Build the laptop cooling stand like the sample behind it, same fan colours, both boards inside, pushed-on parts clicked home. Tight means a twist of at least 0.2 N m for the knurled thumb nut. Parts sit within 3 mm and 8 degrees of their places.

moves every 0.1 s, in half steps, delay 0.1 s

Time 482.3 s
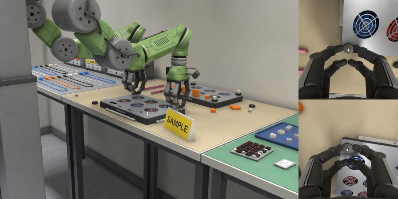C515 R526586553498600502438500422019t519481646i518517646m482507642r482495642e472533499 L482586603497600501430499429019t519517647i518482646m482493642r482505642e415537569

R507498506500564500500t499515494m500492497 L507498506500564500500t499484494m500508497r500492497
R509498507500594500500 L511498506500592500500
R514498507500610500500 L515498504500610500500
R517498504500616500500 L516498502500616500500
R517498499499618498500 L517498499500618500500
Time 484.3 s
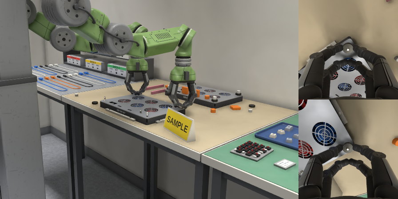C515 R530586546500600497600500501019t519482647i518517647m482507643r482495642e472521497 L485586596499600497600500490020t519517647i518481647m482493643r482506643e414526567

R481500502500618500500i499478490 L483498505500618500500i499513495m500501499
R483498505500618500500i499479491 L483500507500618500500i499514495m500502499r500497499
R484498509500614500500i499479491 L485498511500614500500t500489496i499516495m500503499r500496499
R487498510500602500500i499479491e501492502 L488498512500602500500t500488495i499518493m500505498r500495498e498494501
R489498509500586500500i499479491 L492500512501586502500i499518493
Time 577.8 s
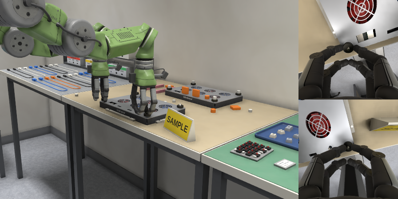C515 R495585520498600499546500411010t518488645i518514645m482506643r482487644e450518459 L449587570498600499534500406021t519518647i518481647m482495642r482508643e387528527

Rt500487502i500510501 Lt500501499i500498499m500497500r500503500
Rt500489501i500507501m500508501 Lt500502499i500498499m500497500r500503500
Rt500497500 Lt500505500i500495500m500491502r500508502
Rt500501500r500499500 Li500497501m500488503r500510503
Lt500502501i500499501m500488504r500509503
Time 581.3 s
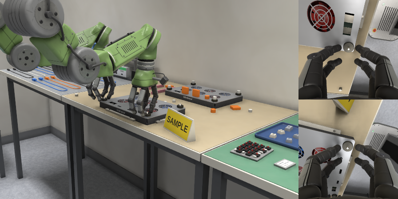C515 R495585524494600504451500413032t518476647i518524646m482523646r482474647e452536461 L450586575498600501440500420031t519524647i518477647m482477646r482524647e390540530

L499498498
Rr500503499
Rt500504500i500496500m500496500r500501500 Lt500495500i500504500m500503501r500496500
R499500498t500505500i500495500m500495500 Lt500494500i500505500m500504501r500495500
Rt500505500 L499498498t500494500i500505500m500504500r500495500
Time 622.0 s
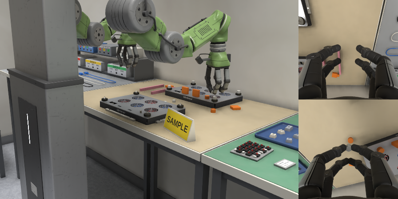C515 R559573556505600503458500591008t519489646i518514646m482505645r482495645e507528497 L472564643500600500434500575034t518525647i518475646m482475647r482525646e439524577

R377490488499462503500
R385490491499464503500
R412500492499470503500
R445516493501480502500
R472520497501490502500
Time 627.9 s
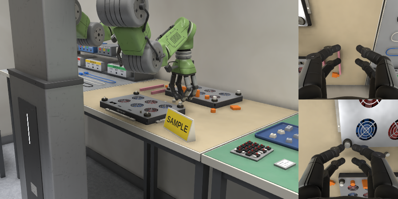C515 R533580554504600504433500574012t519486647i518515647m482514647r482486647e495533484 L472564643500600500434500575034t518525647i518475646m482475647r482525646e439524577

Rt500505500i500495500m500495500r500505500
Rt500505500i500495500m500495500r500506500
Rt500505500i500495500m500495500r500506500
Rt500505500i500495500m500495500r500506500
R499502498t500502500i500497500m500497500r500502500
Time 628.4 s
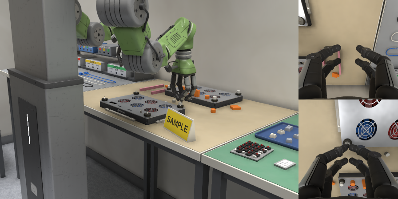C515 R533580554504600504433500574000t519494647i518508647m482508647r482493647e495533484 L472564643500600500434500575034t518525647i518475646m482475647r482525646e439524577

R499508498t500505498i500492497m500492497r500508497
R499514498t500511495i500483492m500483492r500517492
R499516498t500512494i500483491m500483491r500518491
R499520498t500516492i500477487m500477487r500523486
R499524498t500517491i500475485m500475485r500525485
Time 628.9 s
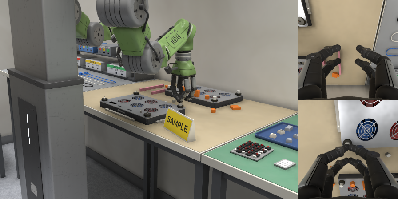C515 R533582554504600504433500574000t519496646i518507647m482506646r482495647e495533485 L472563643500600500434500575034t518525647i518475646m482475647r482525646e439524577

R499528498i500475486m500476486
Rt499515492
R498522494t499514493
R498514494
R498506494
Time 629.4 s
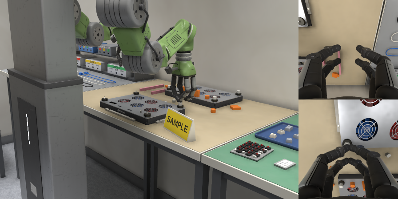C515 R533582554503600503433500574000t519497644i518507646m482506646r482496646e496533485 L472564643500600500434500575034t518525647i518475646m482475647r482525646e439524577

R498500496
R498496496
hold
hold
Rt500512494i500479489m500479489r500521489
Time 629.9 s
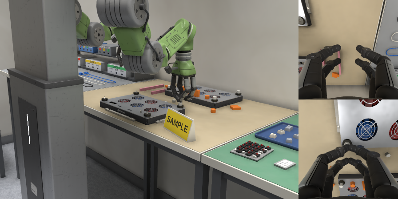C515 R533581554504600504433500574000t518497645i518507646m482506646r482496646e495533484 L472564643500600500434500575034t518525647i518475646m482475647r482525646e439524577

Rt500508497i500485493m500485493r500514493
R501488497t500505497i500488494m500489494r500511494
R504470498t500493500i500501498m500502498r500497498
R525466502500490500500t500480501i500517500m500518500r500482500
R558478508497470499500t500477501i500522501m500523501r500477501
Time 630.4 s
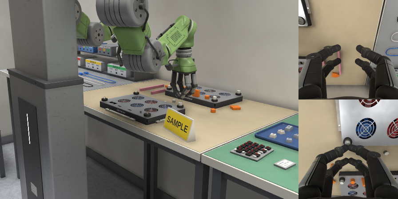C515 R535577554504600504431500572005t518488646i518510645m482510645r482491646e496532486 L472564643500600500434500575034t518525647i518475646m482475647r482525646e439524577

R589490514496454500500r500480501
R606500519496446500500m500510500
R614504521496442502500i500504500
R613504519498442501500
R613502519497442499500
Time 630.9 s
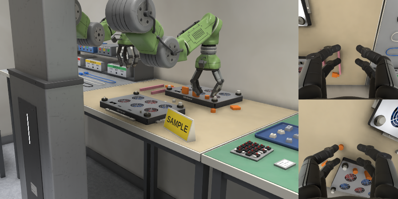C515 R562577559501600501405500532041t518471647i518529647m482529646r482471647e512530501 L472564643500600500434500575034t518525647i518475646m482475647r482525646e439524577

R613504519499442498500
R606504518499446498500
R591506515499452498500
R566512511499462498500
R537524506500476500500
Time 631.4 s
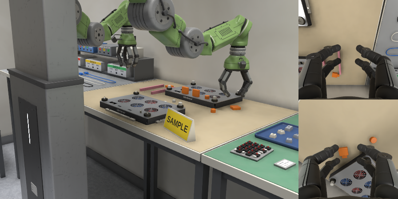C515 R587579564499600500401499487042t518471647i518529647m482529646r482471647e530524513 L472564643500600500434500575034t518525647i518475646m482475647r482525646e439524577

R513524501501488497500
R502512499501496497500
hold
hold
hold
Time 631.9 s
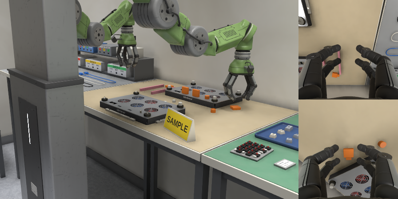C515 R589582564500600500402500482042t518471647i518529647m482529646r482471647e531524513 L472564643500600500434500575034t518525647i518475646m482475647r482525646e439524577

R497514499
R497528499
R498536496
R498538496
R499534498
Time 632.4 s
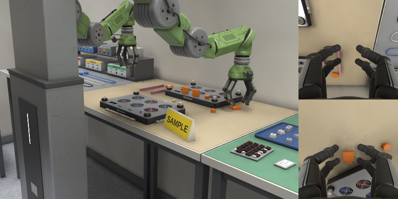C515 R589589564500600500402500482042t518471647i518529647m482529646r482471647e531525513 L472564643500600500434500575034t518525647i518475646m482475647r482525646e439524577

R497528499
R499514498
hold
hold
hold
hold
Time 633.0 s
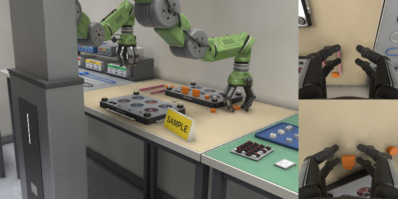C515 R589593564500600500402500482042t518471647i518529647m482529646r482471647e531526513 L472564643500600500434500575034t518525647i518475646m482475647r482525646e439524577

hold
R497498499
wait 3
Rm500489502r500511502
Rm500480494r500520494
Rm500480494r500520494
Rm500480493r500520493
Rm500480493r500520493
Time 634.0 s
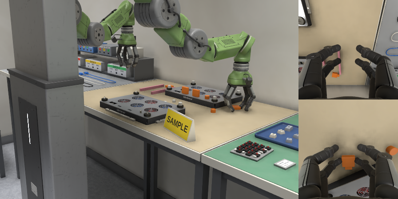C515 R589593564500600500402500482042t518471647i518529647m482522646r482477646e531526513 L472564643500600500434500575034t518525647i518475646m482475647r482525646e439524577

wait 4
R499474498500504500500
R497452499500516500500e501498502
R494444501500544500500e498496501
R486450502500572500500e496494502
R477454503500588500500
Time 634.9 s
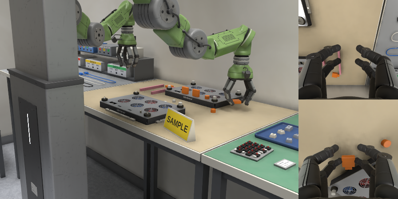C515 R588584564500600500400500504042t518471647i518529647m482522646r482477646e530525513 L472564643500600500434500575034t518525647i518475646m482475647r482525646e439523577

R467460505500592500500
R459470507501592502500
R454478509501592502500
R452484510501592502500
R450488511500592500500
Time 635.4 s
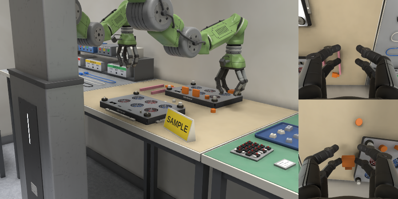C515 R578576567501600500436500577042t518471647i518529647m482522646r482477646e524524511 L472564643500600500434500575034t518525647i518475646m482475647r482525646e439523577

R449490509498592501500
R449492509501592502500
R450490511501592502500
R450490511501592502500
R450490511500592500500
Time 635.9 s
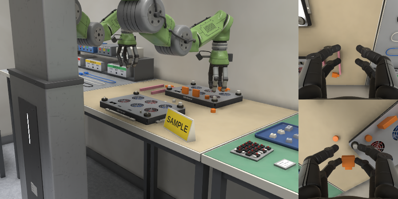C515 R565573570500600500514500599042t518471647i518529647m482522646r482477646e517522510 L472564643500600500434500575034t518525647i518475646m482475647r482525646e439523577

R449490509500592500500e478496494
R449490509501592502500
R449490509501592502500
R449490509500592500500
R450490511500592500500
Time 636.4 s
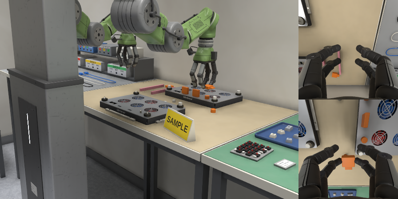C515 R552571573500600500583500556042t518471647i518529647m482522646r482477646e510519508 L472564643500600500434500575034t518525647i518475646m482475647r482525646e439523577

R450490511501592502500
R449490509501592502500
R449490509500592500500
R451490508500592500500e483488496
R451490508500590500500
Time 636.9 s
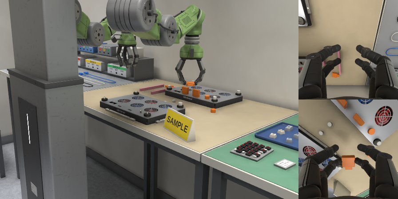C515 R539568576500600500597500476042t518471647i518529647m482522646r482477646e505514506 L472564643500600500434500575034t518525647i518475646m482475647r482525646e439523577

R454492509500584500500
R466506506501566502500
R481518502501544502500
R493518499500524500500
hold
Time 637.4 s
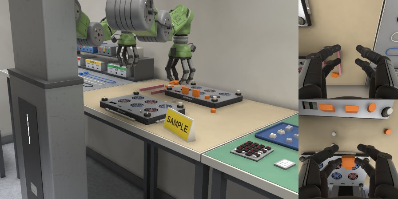C515 R530570578500600500567500426042t518471647i518529647m482522646r482477646e503513506 L472564643500600500434500575034t518525647i518475646m482475647r482525646e439523577

hold
hold
R498498496
B499500500
B493501500
B482504501
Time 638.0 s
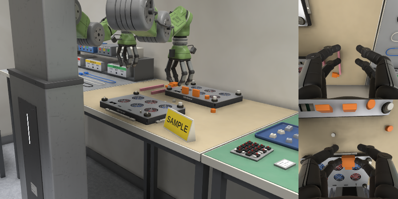C515 R530570578500600500566500425042t518471647i518529647m482522646r482477646e502513505 L472564643500600500434500575034t518525647i518475646m482475647r482525646e438523577

B468507501
B456509502
B446510502
B439511503
B437512502
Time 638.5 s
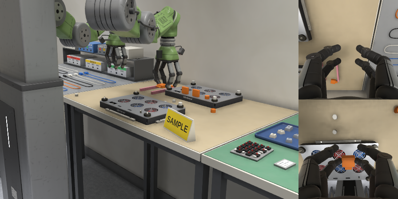C515 R511570567500600500566500425042t518471647i518529647m482522646r482477646e481513493 L452564632500600500434500575034t518525647i518475646m482475647r482525646e417523564

B438512502
B442512502
B448510502
B458508502
B469506501
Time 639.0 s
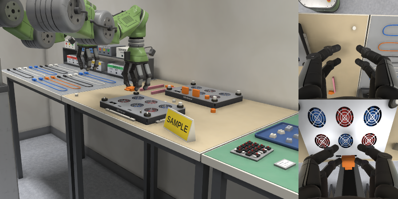C515 R483570552500600500567500426042t518471647i518529647m482522646r482477646e456513479 L424563617500600500433500574034t518525647i518475646m482475647r482525646e391524549

B483504501
hold
hold
hold
hold
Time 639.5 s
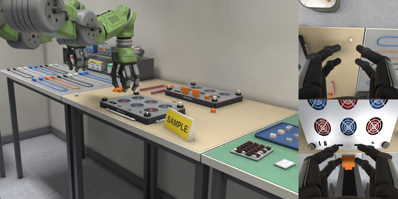C515 R478570549500600500567500426042t518471647i518529647m482522646r482477646e452513477 L419564614500600500433500574034t518525647i518475646m482475647r482525646e387524547

hold
hold
hold
hold
hold
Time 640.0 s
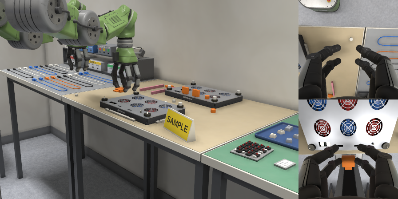C515 R477570549500600500567500426042t518471647i518529647m482522646r482477646e452513477 L418563613500600500433500574034t518525647i518475646m482475647r482525646e387524547

hold
R499498498503482497500
R496496495505462491500
R491498495507440486500
R492498497507424480500
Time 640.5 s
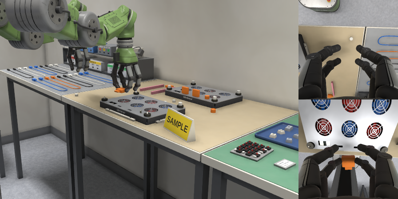C515 R478570549504600502580498439042t518471647i518529647m482522646r482477646e450515474 L419564614500600500433500574034t518525647i518475646m482475647r482525646e387523547

R495498498508416477500
R496498500507414475500
R495498498504416474500
R493498499498416470500
R494498496495416467500
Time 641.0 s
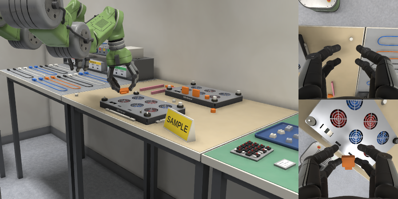C515 R476570550519597516597479510042t518471647i518529647m482522646r482477646e446522465 L419564614500600500433500574034t518525647i518475646m482475647r482525646e387523547

R495498498494418466500e488530468 Le500498500
R495500498493418464500
R495500498490420461500
R495498498486422458500
R495500498485424454500
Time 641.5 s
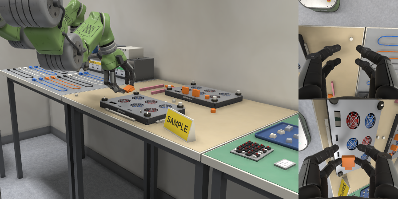C515 R476569550534590529553456572042t518471647i518529647m482522646r482477646e443528456 L419564614500600500433500574034t518525647i518475646m482475647r482525646e387523547

R493500499482426453500
R494500496479428452500
R495500498477428451500
R495500498476430449500
R495500498474434446500
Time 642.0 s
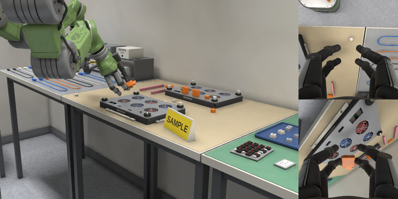C515 R475569550547578541477466591042t518471647i518529647m482522646r482477646e442531447 L419564614500600500433500574034t518525647i518475646m482475647r482525646e387523547

R495502498471438443500
R495500498468440442500
R495500498468442440500
R495502498467444438500
R495502498464446437500
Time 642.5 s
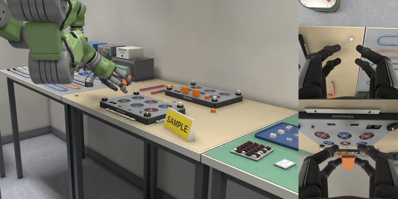C515 R474569551558565550429510569042t518471647i518529647m482522646r482477646e443533442 L419564614500600500433500574034t518525647i518475646m482475647r482525646e387523547

R495502498461450436500
R495502498461456434500
R497502497460460432500
R497502499459460431500
R496502500457462431500
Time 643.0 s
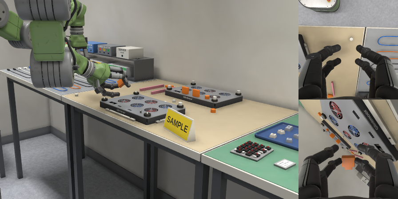C515 R473569551568544559437576516042t518471647i518529647m482522646r482477646e444534438 L419564614500600500433500574034t518525647i518475646m482475647r482525646e387523547

R495502498457468431500
R497502497456472429500
R497502499454474428500
R497504499453478427500
R497504497453482427500
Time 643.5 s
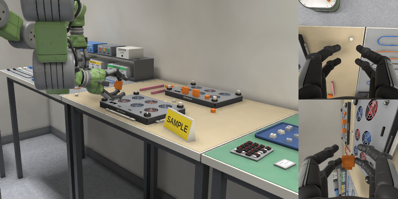C515 R472570551573524564497595468042t518471647i518529647m482522646r482477646e445535439 L419564614500600500433500574034t518525647i518475646m482475647r482525646e387523547

R495502498453486427500
R496502500453490427500
R496506500451492427500
R494508501448494429500
R491516500444496435500
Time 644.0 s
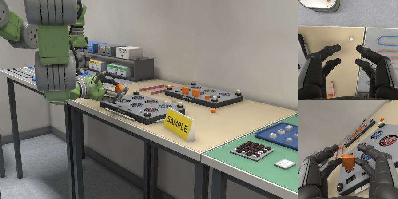C515 R471570552575503567555554436042t518471647i518529647m482522646r482477646e444536443 L419564614500600500433500574034t518525647i518475646m482475647r482525646e387523547

R490526502443500444500
R494528501455500461500
R497526499470500476500
R499516498486500488500
hold
